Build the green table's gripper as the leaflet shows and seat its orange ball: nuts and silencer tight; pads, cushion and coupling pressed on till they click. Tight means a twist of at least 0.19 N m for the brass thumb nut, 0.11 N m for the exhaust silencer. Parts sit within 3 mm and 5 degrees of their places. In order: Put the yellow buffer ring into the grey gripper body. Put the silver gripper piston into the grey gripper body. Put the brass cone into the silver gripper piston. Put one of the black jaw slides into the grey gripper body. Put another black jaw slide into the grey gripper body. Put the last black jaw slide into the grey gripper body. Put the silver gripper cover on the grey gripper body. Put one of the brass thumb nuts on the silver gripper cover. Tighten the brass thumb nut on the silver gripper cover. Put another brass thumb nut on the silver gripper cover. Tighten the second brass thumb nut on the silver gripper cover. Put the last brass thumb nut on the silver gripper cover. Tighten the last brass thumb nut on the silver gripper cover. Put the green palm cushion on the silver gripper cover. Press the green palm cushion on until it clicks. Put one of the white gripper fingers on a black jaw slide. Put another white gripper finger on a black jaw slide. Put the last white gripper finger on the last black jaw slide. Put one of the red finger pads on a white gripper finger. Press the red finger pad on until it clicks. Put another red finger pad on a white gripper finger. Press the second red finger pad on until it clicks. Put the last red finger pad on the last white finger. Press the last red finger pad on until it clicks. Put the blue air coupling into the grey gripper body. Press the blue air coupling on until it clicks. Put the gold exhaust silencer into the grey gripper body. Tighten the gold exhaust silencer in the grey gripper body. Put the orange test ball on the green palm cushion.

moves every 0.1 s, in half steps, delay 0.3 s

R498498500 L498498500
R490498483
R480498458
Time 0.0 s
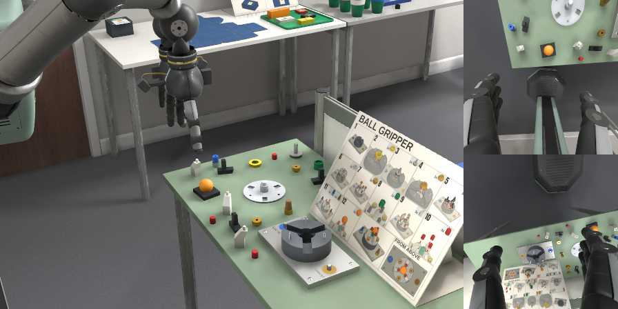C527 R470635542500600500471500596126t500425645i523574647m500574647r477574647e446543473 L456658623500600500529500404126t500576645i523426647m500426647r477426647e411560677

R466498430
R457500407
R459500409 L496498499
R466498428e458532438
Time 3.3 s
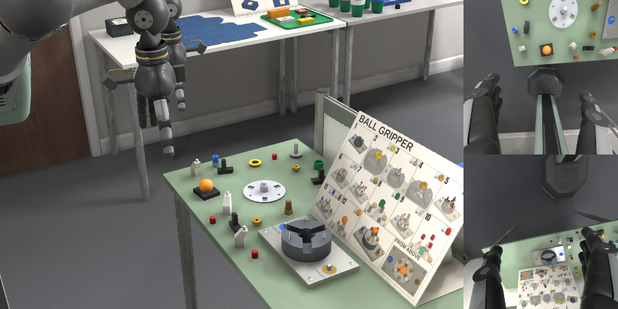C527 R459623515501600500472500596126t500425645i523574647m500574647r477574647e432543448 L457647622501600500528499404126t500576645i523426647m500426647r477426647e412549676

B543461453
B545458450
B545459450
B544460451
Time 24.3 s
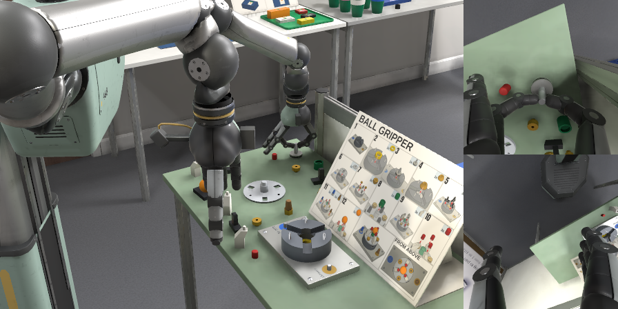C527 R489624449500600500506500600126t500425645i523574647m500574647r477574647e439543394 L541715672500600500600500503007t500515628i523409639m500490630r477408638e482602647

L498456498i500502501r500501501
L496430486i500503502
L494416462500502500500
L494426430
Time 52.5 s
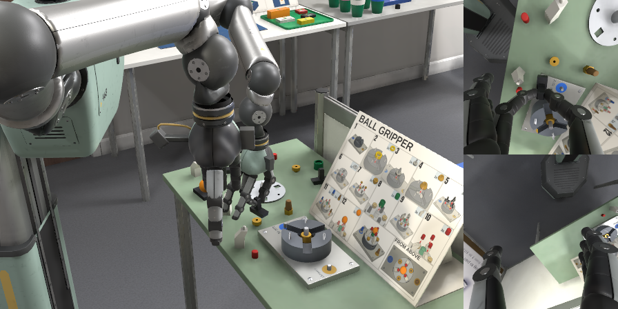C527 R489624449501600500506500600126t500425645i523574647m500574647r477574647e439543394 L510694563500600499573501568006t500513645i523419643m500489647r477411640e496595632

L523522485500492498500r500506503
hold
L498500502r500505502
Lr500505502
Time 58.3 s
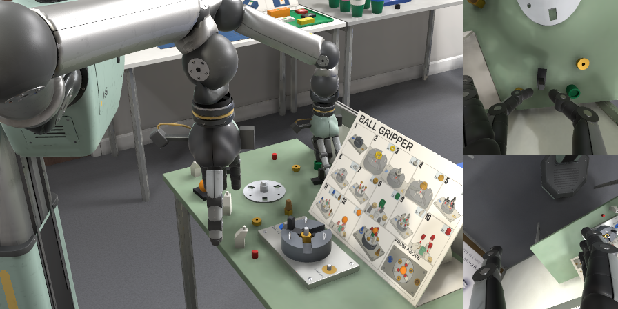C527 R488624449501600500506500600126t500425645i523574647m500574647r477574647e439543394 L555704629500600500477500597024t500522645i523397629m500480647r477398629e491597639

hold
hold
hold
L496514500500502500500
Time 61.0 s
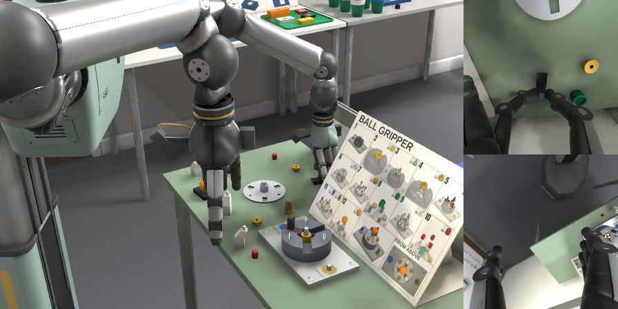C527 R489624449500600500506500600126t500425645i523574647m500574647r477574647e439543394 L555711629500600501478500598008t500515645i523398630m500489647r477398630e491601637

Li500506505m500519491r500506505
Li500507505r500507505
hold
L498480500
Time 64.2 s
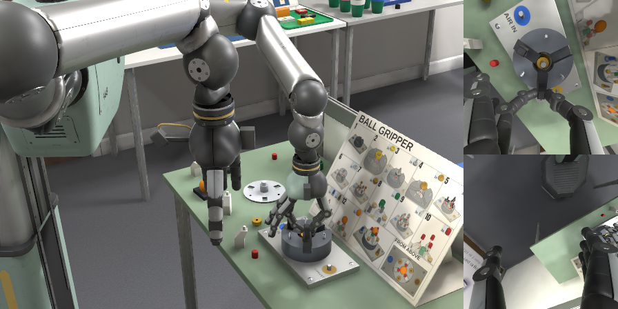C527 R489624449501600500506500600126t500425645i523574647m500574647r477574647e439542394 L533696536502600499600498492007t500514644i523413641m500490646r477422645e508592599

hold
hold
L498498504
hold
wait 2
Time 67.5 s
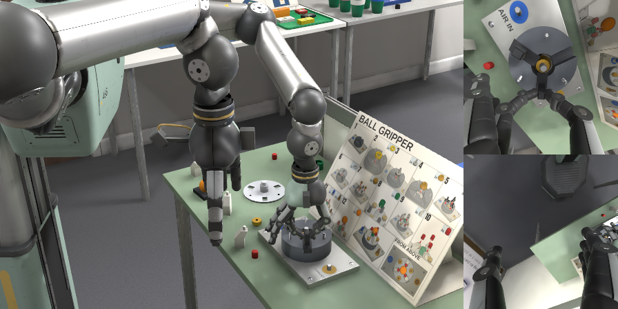C527 R489624448501600500506500600126t500425645i523574647m500574647r477574647e439543394 L533701536503600499600497492007t500514645i523413641m500489647r477422645e508595599

L496496502t500501500m500499500
L495472509t500505500i500499499m500495500r500498499
L492450519500498500500t500508500i500492494m500492499r500488494
L476458555500488500500i500491494m500493500r500486492
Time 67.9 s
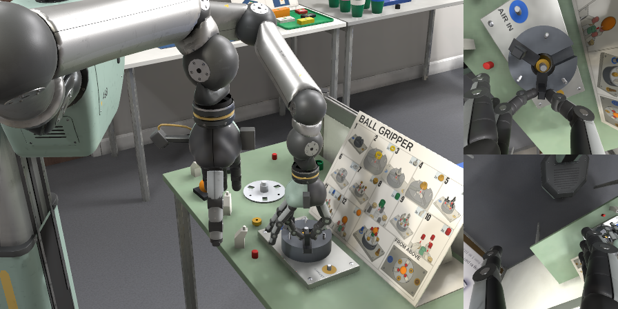C527 R489624448500600500506500600126t500425645i523574647m500574647r477574647e439543394 L533701536503600499600497492011t500516644i523413641m500488647r477422645e508595599

L460478591500474500500t500503500i500489492m500496500r500486492
L452494610498462500500t500499500i500491493r500487491
L450504616498454500500i500494495r500490492
L450508614500448502500t500499500e449504602
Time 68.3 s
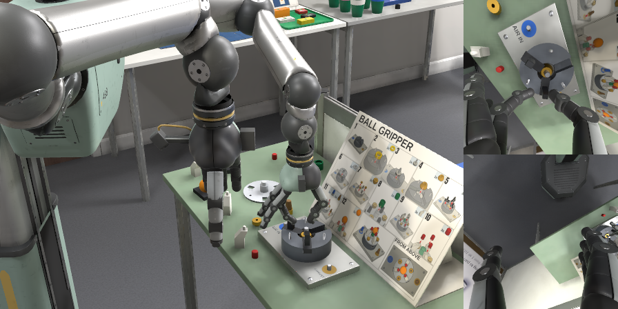C527 R489624448500600500506500600126t500425645i523574647m500574647r477574647e439543394 L530693544503600499600496499024t500523645i523406636m500481646r477410639e507591606

L450506614500442502500i500498498r500497497e442498597
L450506612500438502500
L450504612500436500500r500497498
L450506612500436500500i500497498
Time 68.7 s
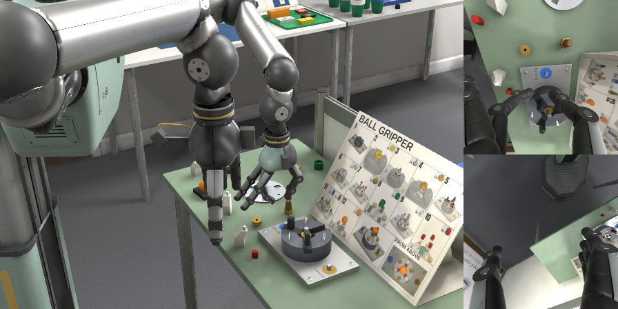C527 R489624449500600500506500600126t500425645i523574647m500574647r477574647e439543394 L519694570503600499594497535024t500522645i523399630m500480646r477401632e497591630

L450506612498434502500r500497497
L450506612498434502500i500498498
L450506612500438502500
L450506612500440502500
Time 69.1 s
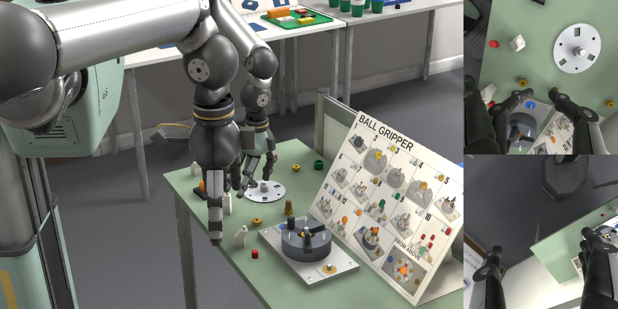C527 R489624449501600500506500600126t500425645i523574647m500574647r477574647e439543394 L508696595503600500566498575024t500522645i523399630m500480646r477399631e480592651

L452506612500442502500
L450506614500448502500
L452506610500456502500
L453508606500464502500
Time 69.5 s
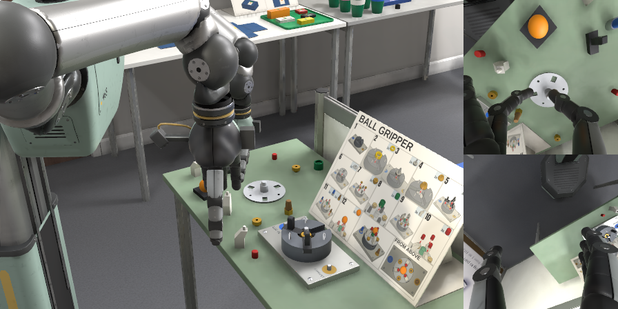C527 R489624449500600500506500600126t500425645i523574647m500574647r477574647e439543394 L498697620501600500523499597024t500522645i523397629m500480646r477398629e456590666

L458512591500474500500
L472522559
L485530532
L493520511500500500500
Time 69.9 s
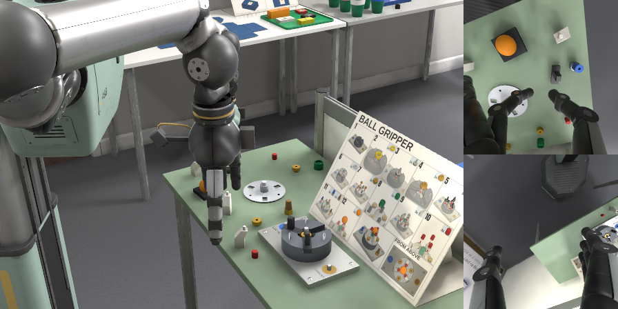C527 R488624449501600500506500600126t500425645i523574647m500574647r477574647e439543394 L487699644500600500491500600024t500522645i523397629m500480646r477398629e435586672

hold
hold
hold
hold
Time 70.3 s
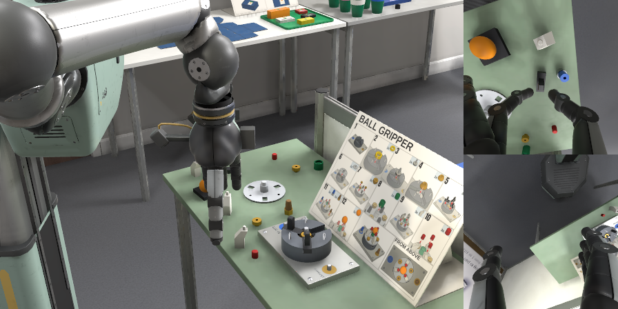C527 R489624449500600500506500600126t500425645i523574647m500574647r477574647e439543394 L485704650500600500488500599024t500522645i523397629m500480646r477398629e431585673

hold
L502498496
hold
hold
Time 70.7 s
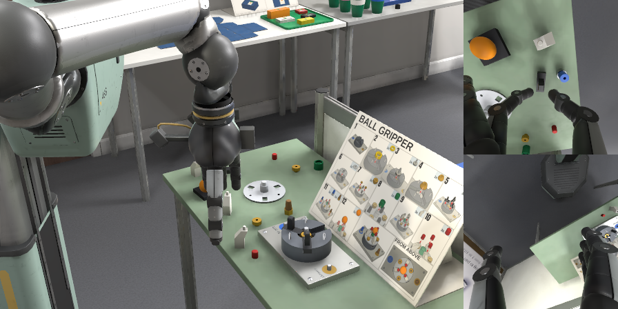C527 R488624449501600500506500600126t500425645i523574647m500574647r477574647e439543394 L484704650500600500488500599024t500522645i523397629m500480646r477398629e431585673

hold
L498514500
L498530500500502500500
L498534500
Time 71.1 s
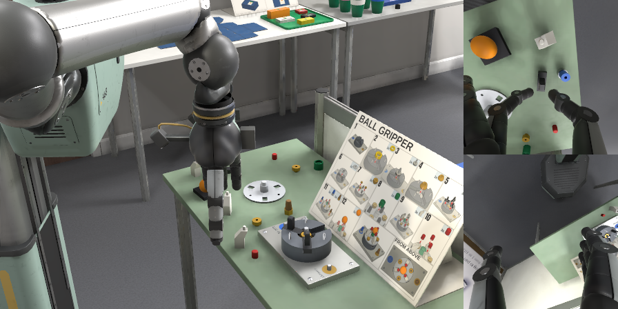C527 R489624449500600500506500600126t500425645i523574647m500574647r477574647e439543394 L485704650500600500488500599024t500522645i523397629m500480646r477398629e431585673

L498528500
L498516500
hold
hold
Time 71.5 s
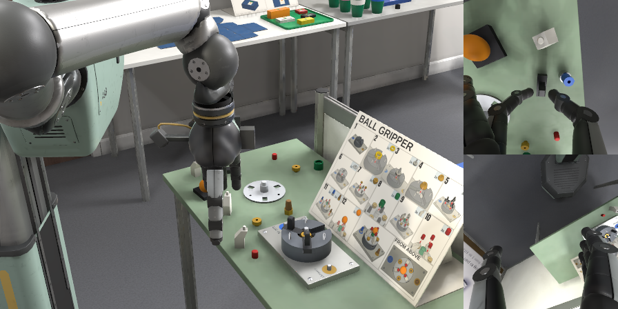C527 R489624449500600500506500600126t500425645i523574647m500574647r477574647e439543394 L485710650500600500489500599024t500522645i523397629m500480646r477398629e434587672

hold
Lt500499500m500501500
Lt500496500m500504500
hold
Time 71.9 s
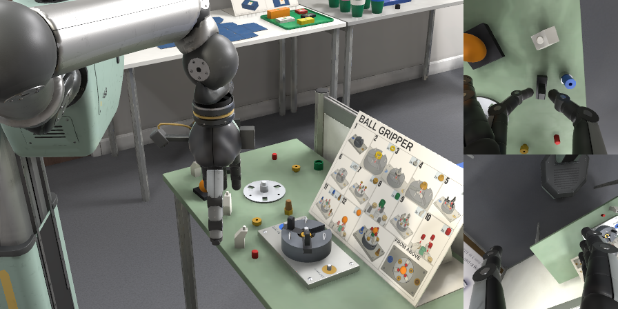C527 R488624449501600500506500600126t500425645i523574647m500574647r477574647e439543394 L485712650500600500489500599024t500522645i523397629m500480646r477398629e435588672

Lt500496500m500504500
Lt500496500m500505500
Lt500496500
Lt500496500m500505500
Lt500496500m500505500
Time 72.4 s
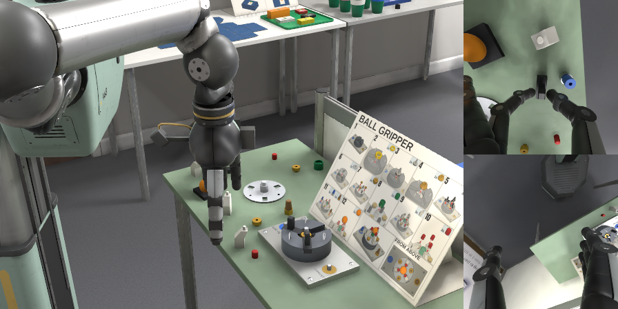C527 R489624449500600500506500600126t500425645i523574647m500574647r477574647e439543394 L485712650500600500489500599017t500518644i523397629m500484646r477398629e435588672

Lt500501500m500501500
Lt500496498i500502502m500507496r500502502
Lt500491496i500506505m500514493r500506505
Lt500487494i500506505m500518491r500506505
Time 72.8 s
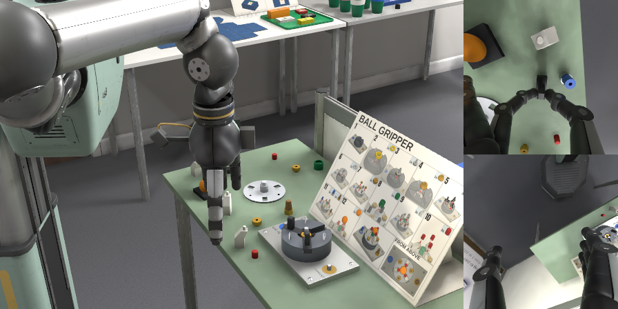C527 R489624449500600500506500600126t500425645i523574647m500574647r477574647e439543394 L485712650500600500489500599009t500515645i523397629m500488647r477398629e435588672

Lt500488495i500506505r500506505
Li500506505r500506505
Li500506505r500507505
Li500507505r500507505
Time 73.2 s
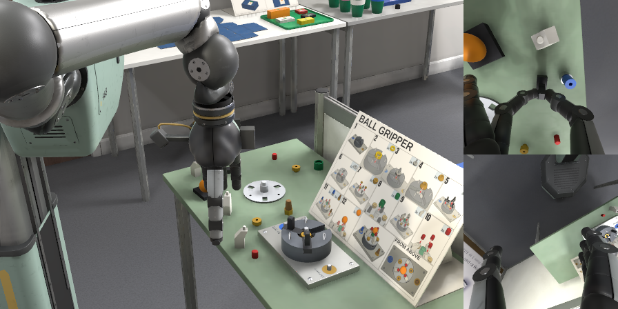C527 R489624449500600500506500600126t500425645i523574647m500574647r477574647e439543394 L485712650500600500489500599007t500514644i523402633m500490646r477402633e435588672

Lr500506504
L500492498r500505503
L501470494i500503501
L508448483500504500500
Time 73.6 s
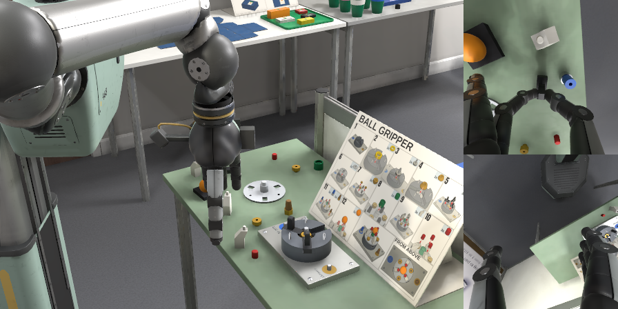C527 R489624449500600500506500600126t500425645i523574647m500574647r477574647e439543394 L485712650500600500489500599007t500514644i523408638m500490646r477410639e435588672

L527446449500522500500i500504502r500503501
L547456416500544500500i500506503r500503501
L559466399502562500500i500507503r500504502e589508482
L561472397502572500500r500505502
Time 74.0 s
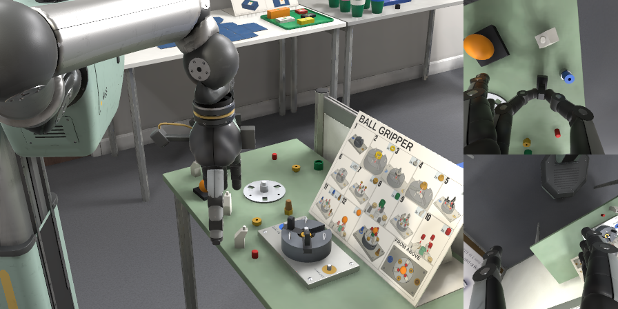C527 R489624449500600500506500600126t500425645i523574647m500574647r477574647e439543394 L486706649500600500490500600007t500514644i523414641m500490646r477415642e433586673

L560474401500578500500i500504502
L550480406500580500500
L549480412500580500500
L547480416500580500500e587494452
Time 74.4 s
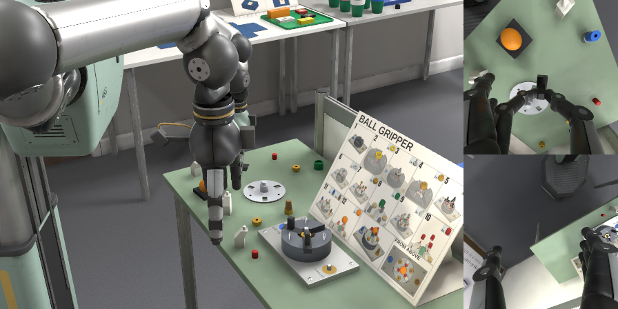C527 R489624449500600500506500600126t500425645i523574647m500574647r477574647e440542394 L498698629501600501533499594007t500514644i523421644m500490646r477419644e449588669

L547480418500582500500
L548480420500580500500
L545480419500580500500
L546480421500580500500
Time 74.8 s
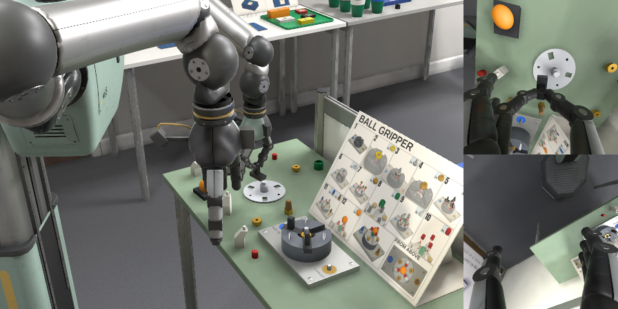C527 R488624449501600500506500600126t500425645i523574647m500574647r477574647e439542394 L509694609501600501582499557007t500514644i523422645m500490646r477422645e469588660

L547480418500580500500
L547482418500580500500e564484425
L549480412500580500500e565480414
L552478408500580500500e558480409
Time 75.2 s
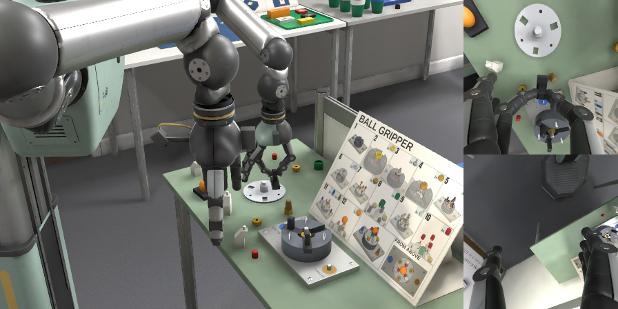C527 R489624449500600500506500600126t500425645i523574647m500574647r477574647e439542394 L520690591501600501600499498007t500514644i523423645m500490646r477422645e485587647

L558478401500578500500e557484399
L560484401500572500500e549488392
L549512414500560500500e537506399
L537540434498544498500e527520417
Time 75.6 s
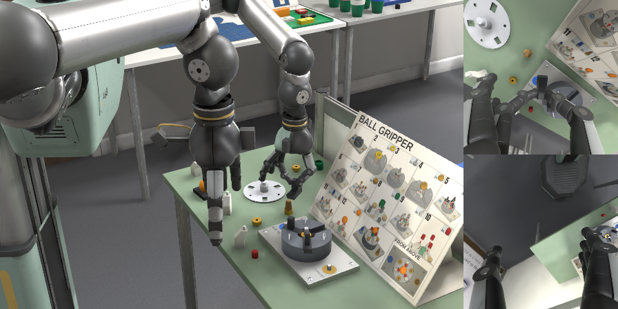C527 R489624449500600500506500600126t500425645i523574647m500574647r477574647e439543394 L532686571501600501580500441007t500514644i523423645m500490646r477422645e499583629

L518554466498522498500
L505548493500506498500
L498528504
hold
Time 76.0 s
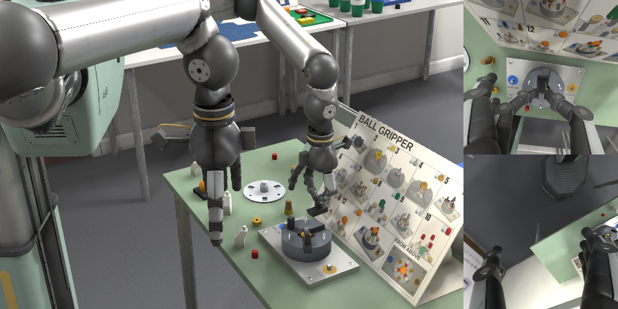C527 R489624448501600500506500600126t500425645i523574647m500574647r477574647e439542394 L543689552500600501546501411007t500514644i523423645m500490646r477422645e507584607

L496498502
hold
hold
hold
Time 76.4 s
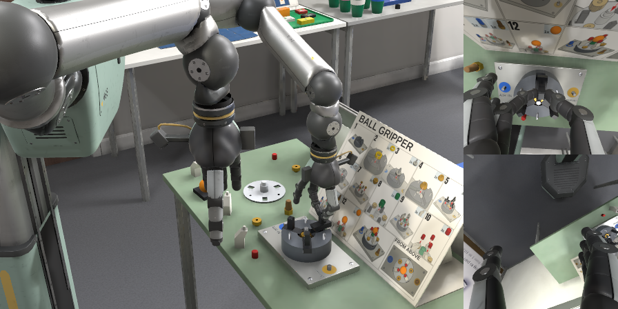C527 R489624449501600500506500600126t500425645i523574647m500574647r477574647e439543394 L544696551501600501543500410007t500514644i523423645m500490646r477422645e508588604

hold
hold
L496498504
hold
L498498504
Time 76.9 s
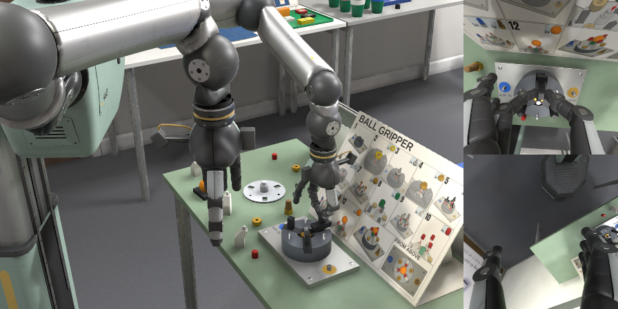C527 R489624448500600500506500600126t500425645i523574647m500574647r477574647e439543394 L544696551501600501543500410007t500514644i523423645m500490646r477422645e508588605

hold
hold
hold
L498498502500500502500
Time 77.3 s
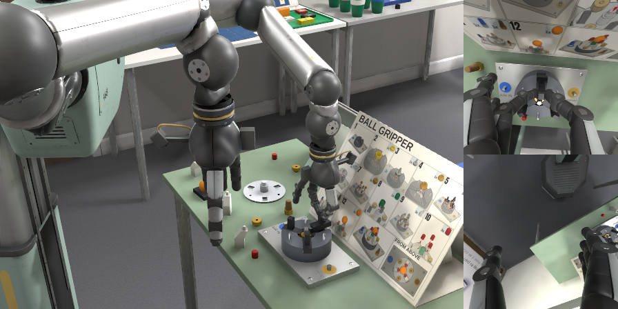C527 R489624448500600500506500600126t500425645i523574647m500574647r477574647e439543394 L544696551501600501543500410007t500514644i523423645m500490646r477422645e508588605

L498498502500502504500
L496500502500502504500
L496504502
L498506502
hold
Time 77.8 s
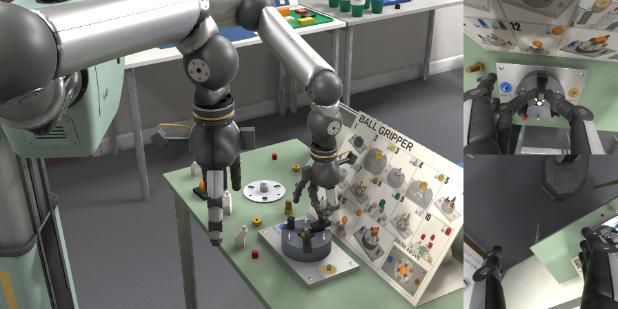C527 R489624448501600500506500600126t500425645i523574647m500574647r477574647e439543394 L544696551500600501543501410007t500514644i523423645m500490646r477422645e508588604

L498502502
hold
L498504502
L498506500
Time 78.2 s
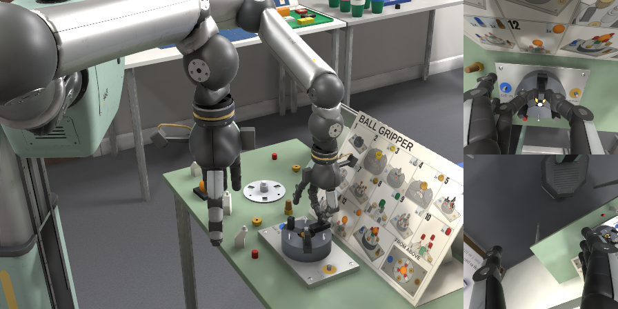C527 R489624448500600500506500600126t500425645i523574647m500574647r477574647e439543394 L544697551499600501543502410007t500514644i523423645m500490646r477422645e508589604

L498508502
L498508502
L496508502
L496506502
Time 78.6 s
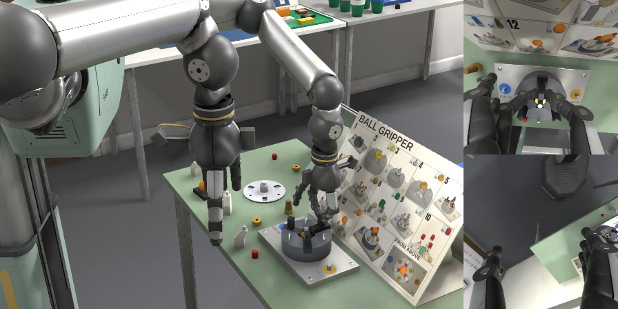C527 R489624448501600500506500600126t500425645i523574647m500574647r477574647e439543394 L544699551499600501543502410007t500514644i523423645m500490646r477422645e508589603

L498504502
L498504500
L498498502
hold
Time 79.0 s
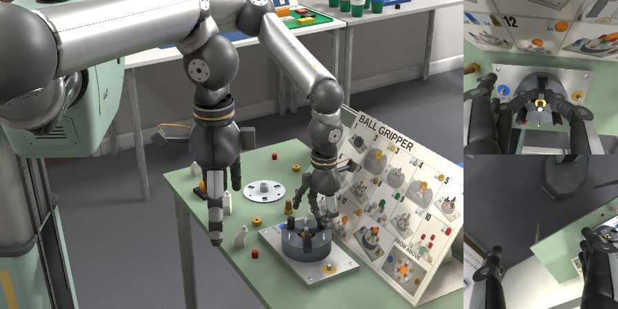C527 R489624448500600500506500600126t500425645i523574647m500574647r477574647e439543394 L544701552499600501543502410007t500514644i523423645m500490646r477422645e508591603

hold
hold
hold
hold
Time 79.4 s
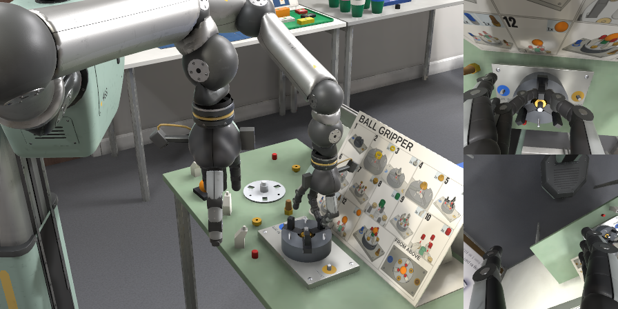C527 R489624448501600500506500600126t500425645i523574647m500574647r477574647e439543394 L544701552499600501543502410007t500514644i523423645m500490646r477422645e508591603

Lt500490496m500514494
L498500500t500496499m500506498
Lt500501500m500500501
Lm500499500
Lt500501500
L496496502t500501500m500500499
L495472509500498500500t500502500m500498499
L488452521500492500500t500507500i500494497m500493500r500494497
L472464559500476500500t500512500i500486492m500489500r500487493
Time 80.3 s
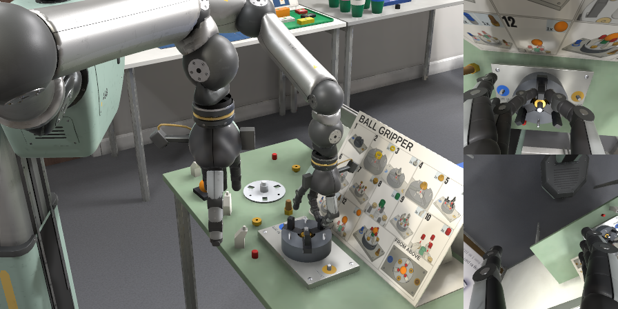C527 R489624448501600500506500600126t500425645i523574647m500574647r477574647e439543394 L544701551499600501543502410010t500516644i523423645m500487646r477422645e508591603

L454488598500460498500i500481489m500489501r500486492
L446506615500446498500t500506500i500484490r500487491
L443514619500436500500i500489492r500489492
L445516619500432500500i500494495
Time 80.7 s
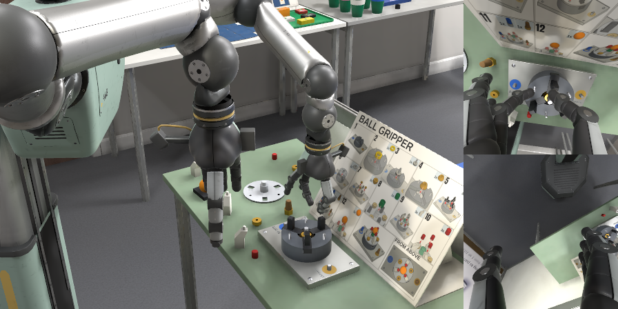C527 R489624448500600500506500600126t500425645i523574647m500574647r477574647e439543394 L540694560499600502554502416026t500523644i523414641m500480646r477414641e506587611

L443516619500430498500r500495497
L442516615500432498500i500498498r500496497e422502593
L444516615500436500500
L446518613498444500500i500499499r500499499
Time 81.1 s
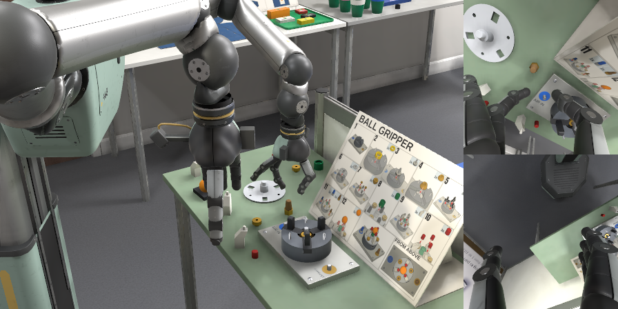C527 R489624449500600500506500600126t500425645i523574647m500574647r477574647e439543394 L528697587500600501588501452035t500527644i523399631m500475647r477401632e494589636

L451522602500456500500i500497497r500497497
L467528570500476500500
L480534538500492500500i500497497
L493522513i500497497
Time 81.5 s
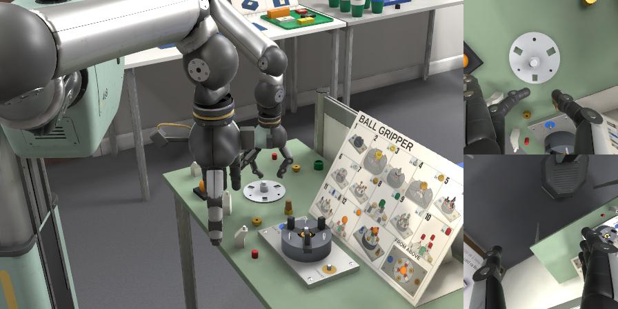C527 R488624449501600500506500600126t500425645i523574647m500574647r477574647e439543394 L516702612500600500600500496035t500527644i523400631m500475647r477400631e475590656

L496506502
hold
hold
hold
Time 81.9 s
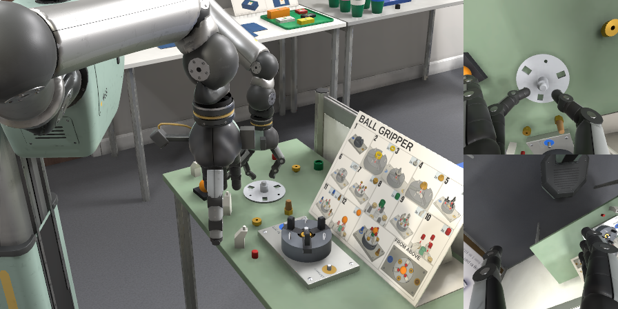C527 R489624449500600500506500600126t500425645i523574647m500574647r477574647e439543394 L513707619500600500600500503035t500527644i523400631m500475647r477400631e468592660

hold
L500498498
L502498496500498500500
hold
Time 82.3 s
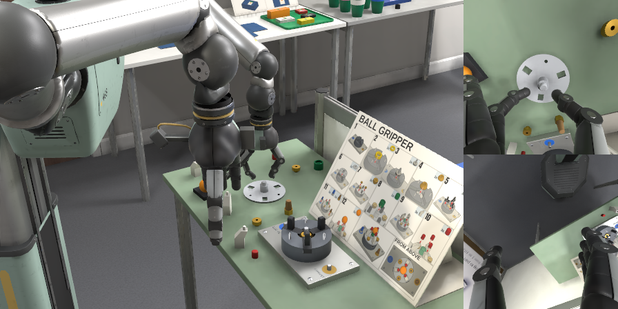C527 R488624449501600500506500600126t500425645i523574647m500574647r477574647e439543394 L512707619500600500600500503035t500527644i523400631m500475647r477400631e467592660

hold
hold
L498518502500502500500
L500536502
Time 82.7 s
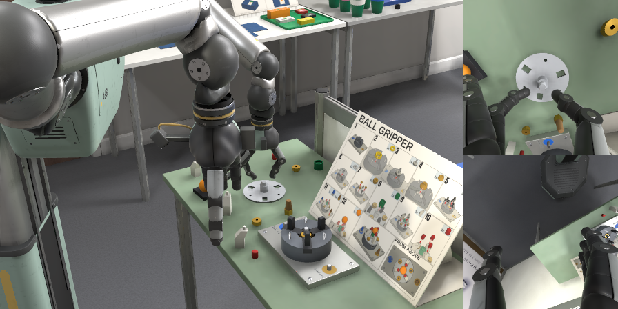C527 R489624449500600500506500600126t500425645i523574647m500574647r477574647e439543394 L513707619500600500600500504035t500527644i523400631m500475647r477400631e468592660

L500540502
L500534500
L498520500
hold
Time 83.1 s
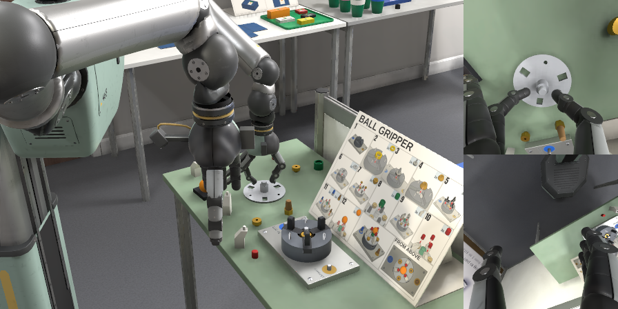C527 R488624449501600500506500600126t500425645i523574647m500574647r477574647e439543394 L513712619500600500600500503035t500527644i523400631m500475647r477400631e469594659

hold
hold
hold
Lt500497500i500498498m500504500r500498498
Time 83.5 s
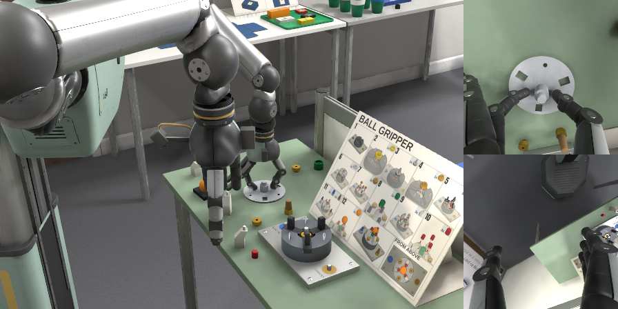C527 R489624449500600500506500600126t500425645i523574647m500574647r477574647e439543394 L513716619500600500600500503035t500527644i523400631m500475647r477400631e470596658

Lt500496500m500505500
Lm500505500
Lt500496501m500505500
Lt500496501m500505500
Lt500496500m500505500
